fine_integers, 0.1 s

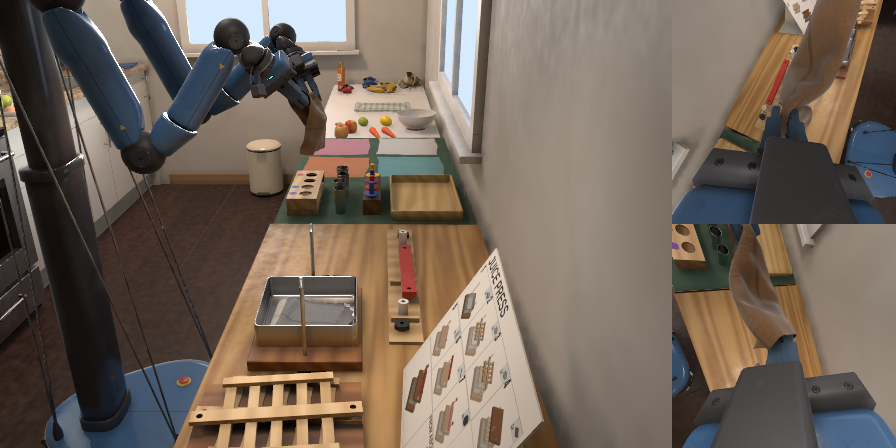R 540 -71 423, 59 40 -70, 79 -15 59, 2. L 557 105 394, 40 -68 -62, -91 -20 -36, 12. Base. Camera 662 -1465 709, -3 92 -40, 100 2 -3
54009,-7105,42280,19727,19457,11538,194,55664,10481,39403,19044,-18092,12278,1241,0,0,0

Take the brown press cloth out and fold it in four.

54588,-7050,42896,18961,19412,9889,0,55901,10478,38920,18943,-17638,12146,643,1,16,1
